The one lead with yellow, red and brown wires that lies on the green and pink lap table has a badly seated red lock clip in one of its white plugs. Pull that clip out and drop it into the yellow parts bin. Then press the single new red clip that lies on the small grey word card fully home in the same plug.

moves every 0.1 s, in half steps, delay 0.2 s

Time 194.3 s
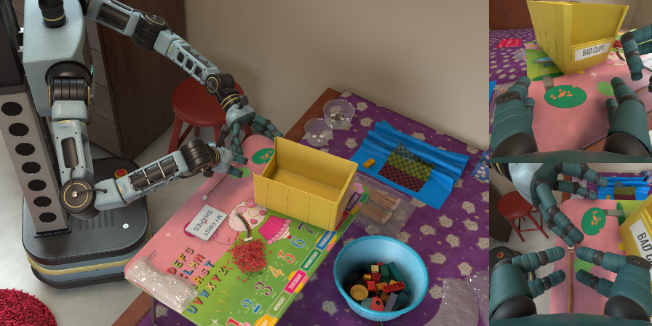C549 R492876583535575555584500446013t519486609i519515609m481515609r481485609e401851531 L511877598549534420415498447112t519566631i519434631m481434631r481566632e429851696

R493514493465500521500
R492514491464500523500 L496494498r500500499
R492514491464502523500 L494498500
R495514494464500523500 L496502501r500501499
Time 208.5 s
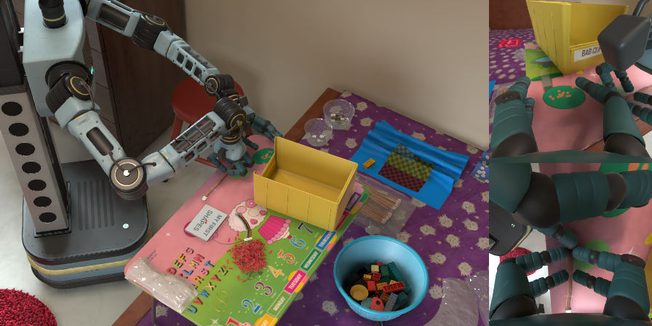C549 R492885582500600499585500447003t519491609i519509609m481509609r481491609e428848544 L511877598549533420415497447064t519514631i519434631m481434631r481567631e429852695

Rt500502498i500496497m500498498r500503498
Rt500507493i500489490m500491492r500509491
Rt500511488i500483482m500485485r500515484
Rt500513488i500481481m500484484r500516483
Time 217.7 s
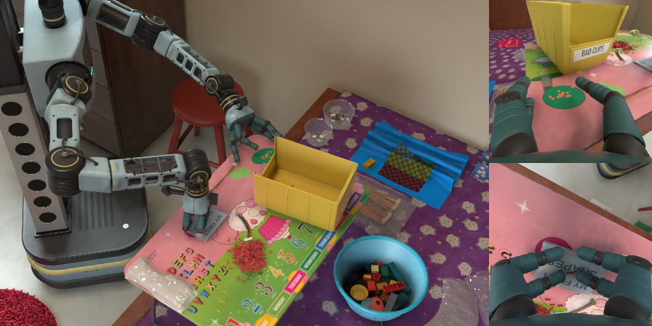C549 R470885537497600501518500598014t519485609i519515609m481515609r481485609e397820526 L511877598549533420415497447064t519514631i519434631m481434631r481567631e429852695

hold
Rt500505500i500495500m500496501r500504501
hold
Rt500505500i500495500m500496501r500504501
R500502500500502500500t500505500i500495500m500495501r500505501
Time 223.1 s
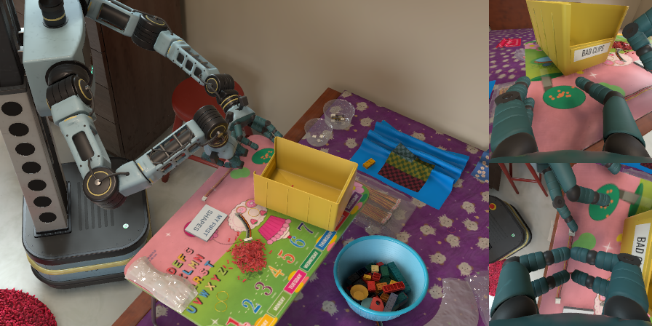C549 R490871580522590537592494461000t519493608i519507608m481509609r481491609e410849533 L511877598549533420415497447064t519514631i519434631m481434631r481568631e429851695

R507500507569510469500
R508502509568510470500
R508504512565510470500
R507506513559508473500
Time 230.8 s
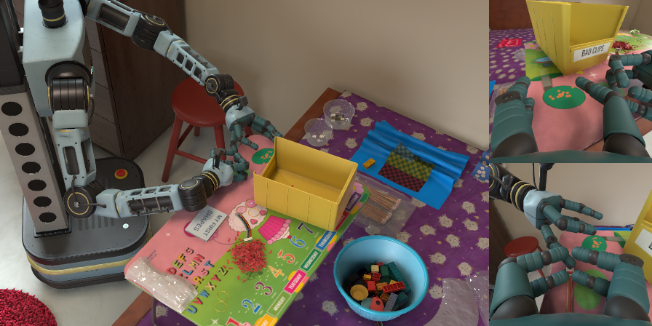C549 R496879589551524582585500447007t519488609i519512609m481512609r481488609e394881555 L511877598549533420415497447064t519514631i519434631m481434631r481567631e429852695

hold
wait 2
R497496500
R497492500
R497490500
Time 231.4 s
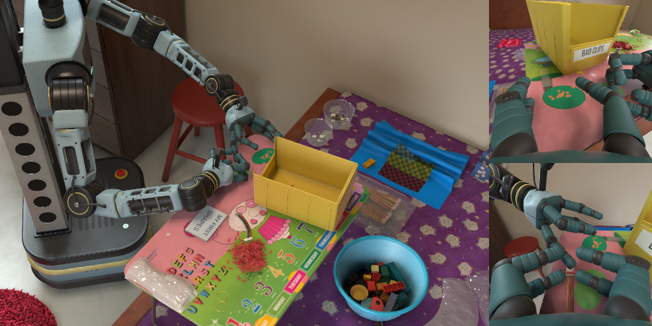C549 R496879589551524582585500447012t519486609i519514609m481514609r481485609e394881555 L511877598549533420415497447064t519514631i519434631m481434631r481567631e429852695

R499488499
hold
hold
hold
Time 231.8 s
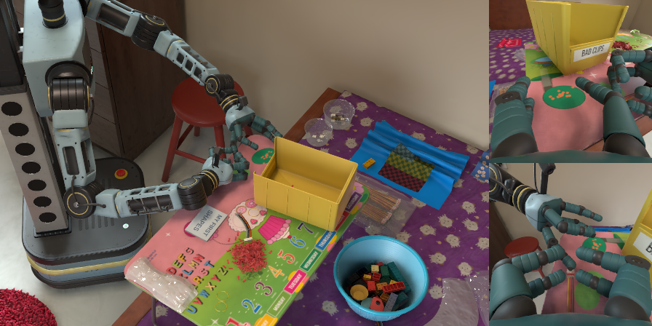C549 R496877589551524582585500447012t519486609i519514609m481514609r481485609e394881555 L511877598549533420415497447064t519514631i519434631m481434631r481567631e429852695

hold
R500500503t500505500i500495500m500495500r500505500
R501500504499500501500
R501500504t500505500i500495500m500495500r500505500
R501500504t500505500i500495500m500495500r500505500
R500500503499500501500t500505500i500495500m500495500r500505500
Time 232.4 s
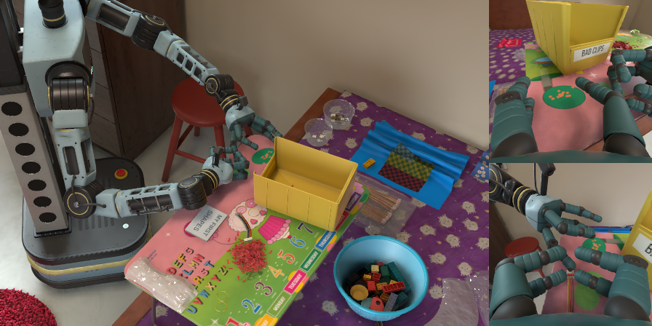C549 R496877589551525582585500447006t519489609i519511609m481512609r481488609e394881555 L511877598549533420415497447064t519514631i519434631m481434631r481567631e429852695

Rt500505500i500495500m500495500r500505500
Rt500502498i500497498m500497498r500503498
Rt500503497i500495497m500496497r500504497
Rt500503498i500496498m500497498r500503498
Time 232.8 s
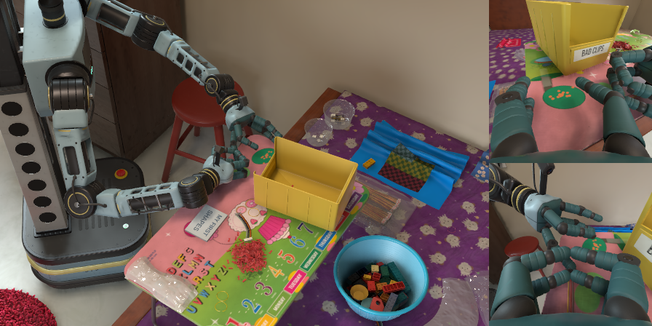C549 R496877589551526582585500447000t519494609i519506609m481506609r481494609e394881554 L511877598549533420415497447064t519514631i519434631m481434631r481567631e429852695

R500500500i500497498
R500502500
R500504500t500502499
R500506500t500501498i500498498
R500506500
Rm500498498r500502498
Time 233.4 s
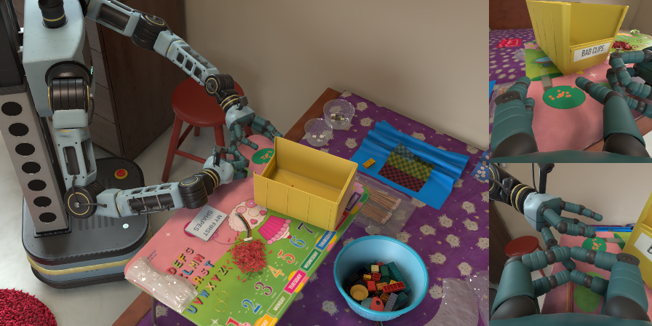C549 R496878589551526582585500447000t519495610i519507609m481506609r481494609e394881554 L511877598549533420415497447064t519514631i519434631m481434631r481567631e429852695

R499506501
Rt500501499
hold
hold
hold
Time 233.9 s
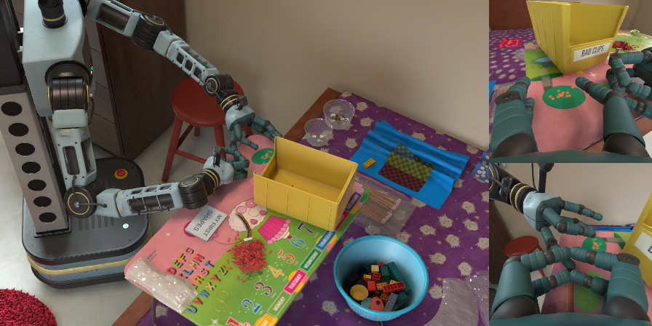C549 R496878589551526582585500447000t519494609i519507609m481506609r481494609e394881554 L511877598549533420415497447064t519514631i519434631m481434631r481567631e429851695

R500508500t500501499m500498499
R500510500r500501499
Ri500499499
R500512500
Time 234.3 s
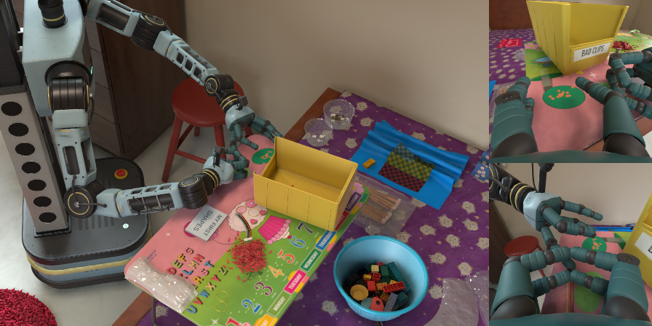C549 R496878589551526582585500447000t519494609i519507609m481506609r481494608e395881554 L511877598549533420415497447064t519514631i519434631m481434631r481567631e429852695

R500512500m500499499
hold
R500512500
hold
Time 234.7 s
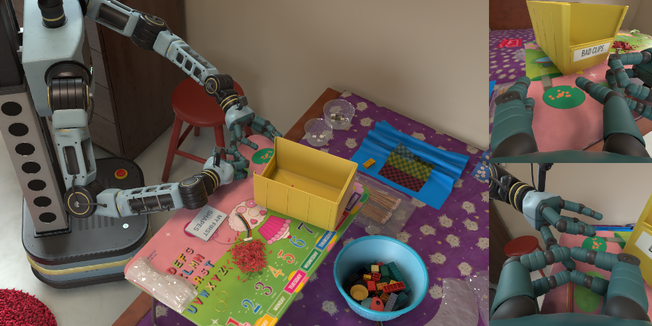C549 R496878589551526582585500447000t519494609i519507609m481506608r481493608e395881555 L511877598549533420415497447064t519514631i519434631m481434631r481567631e429852695

R499512499
hold
hold
hold
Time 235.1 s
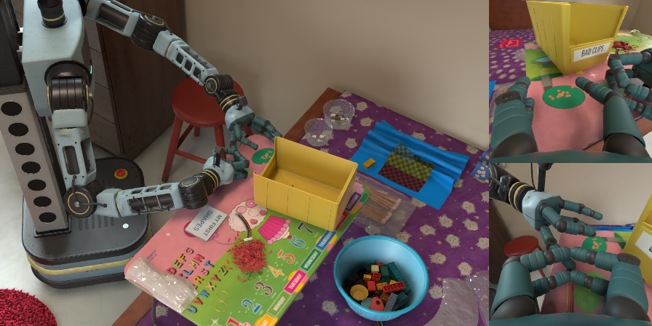C549 R496878589551526582585500447000t519494609i519507609m481506608r481493608e395881555 L511877598550533420415497447064t519514631i519434631m481434631r481567631e429852695

R499506499
R499500499
R499494499
R497490497r500501499
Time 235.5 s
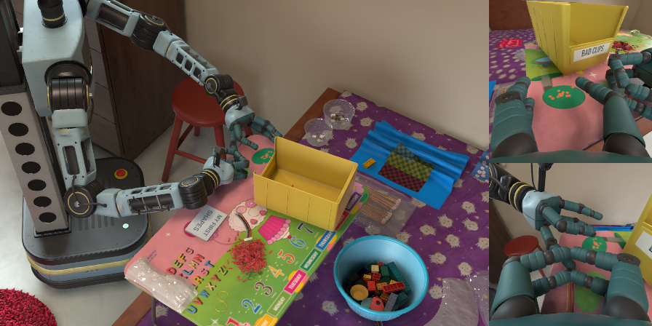C549 R496878589551526582585500447000t519494609i519507609m481506608r481493608e395881554 L511877598550533420415497447064t519514631i519434631m481434631r481567631e429852695

Rr500501499
Rm500499499
hold
hold
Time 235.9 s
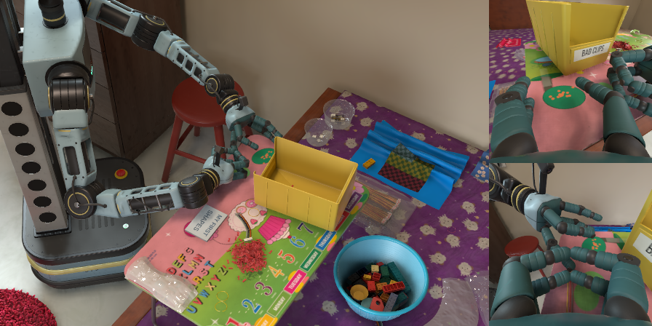C549 R496877589551526582585500447000t519494609i519507609m481506608r481493608e394881554 L511877598549533420415497447064t519514631i519434631m481434631r481568631e429852695

hold
Rt500498500i500501499m500501500r500499500
Rt500493500i500506500m500506500r500494500
Rt500490500i500509500m500509501r500491501
hold
Rt500496500
Ri500502500m500502500r500498500
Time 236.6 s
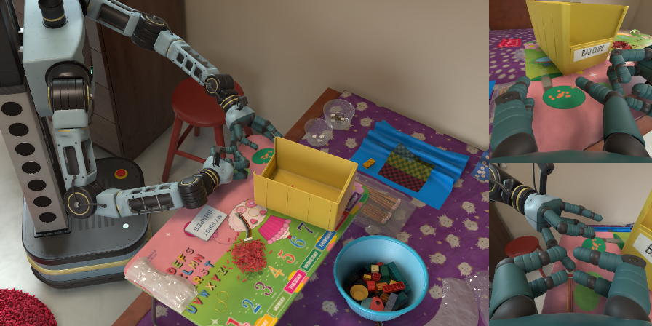C549 R496877589551526582585500447010t519486609i519513609m481512609r481487609e394881554 L511877598549533420415497447064t519514631i519434631m481434631r481568631e429851695

hold
Rt500501500r500501500
Ri500499500
Rm500499500
hold
L499508501
L499504501
L499496501
L498480504
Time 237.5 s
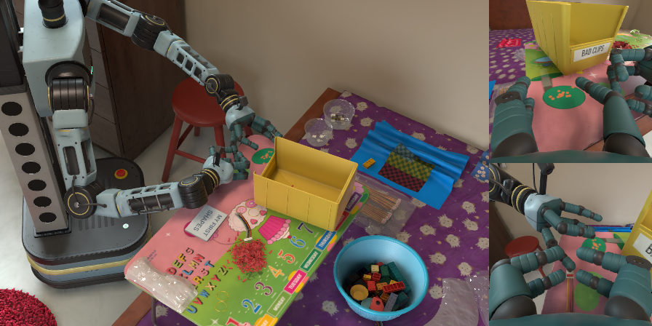C549 R496877589551526582585500447014t519485609i519515609m481515609r481485609e394881554 L511877598549533420415497447064t519514631i519434631m481434631r481568631e429852695

L498462510
L492448529
L480448549e511494571
L470450571
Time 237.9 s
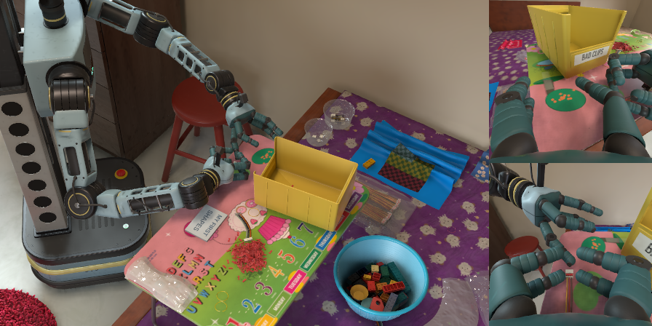C549 R496877589551526582585500447014t519485609i519515609m481515609r481485609e394881554 L511872599550534420415500447064t519514631i519434631m481434631r481567631e431849699

L463452583
L461456585
L463460581
L466466569
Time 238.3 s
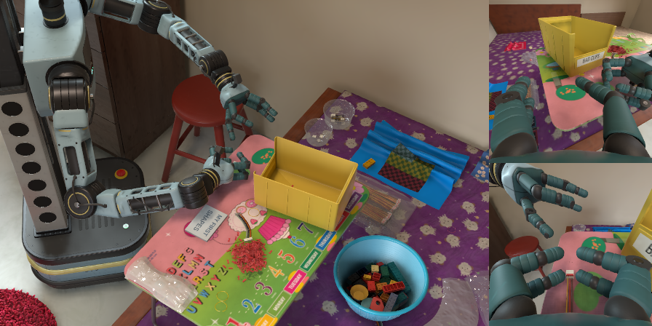C549 R496877589551526582585500447014t519485609i519515609m481515609r481485609e394880554 L507865611550534421415500447064t519514631i519434631m481434631r481567631e432849712

L471470560
L477478549
L481482539
hold
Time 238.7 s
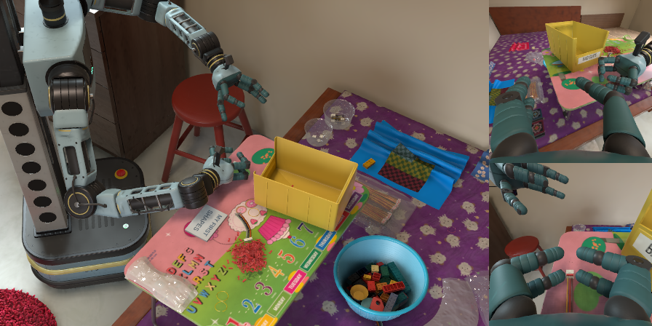C549 R496877589551526582585500447014t519485609i519515609m481515609r481485609e394880554 L501859624550534421415500447064t519514631i519434631m481434631r481567631e429849729

L493494510
hold
hold
R497500503497500500500
R498502504496500501500
